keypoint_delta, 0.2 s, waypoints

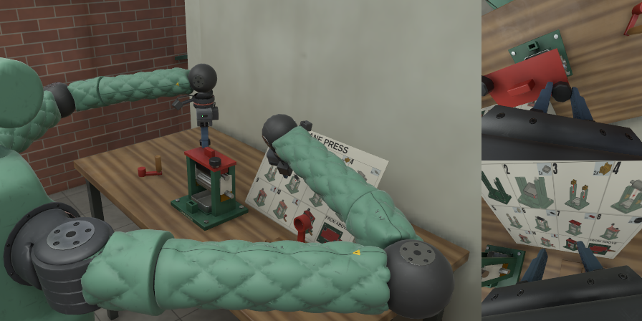R 154 580 1137, 29 82 49, 86 1 -52, 58. L -117 577 1382, 0 100 0, -11 0 99, 35. Base. Camera 784, 0 42 91, 100 0 0

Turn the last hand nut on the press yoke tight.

R500500500 L501500500501500490497500510 B500500500
